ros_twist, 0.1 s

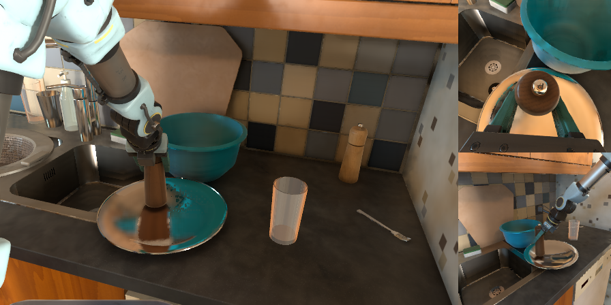R 599 -485 106, 55 -28 -79, -45 -89 0, 46. Camera -104 -271 504, 77 -46 -44, -49 -87 5

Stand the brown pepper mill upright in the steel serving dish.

twist: {linear: {x: 0.004, y: 0.004, z: -0.016}, angular: {x: 0.00, y: 0.00, z: 0.00}}
gripper: {position: 0.036}
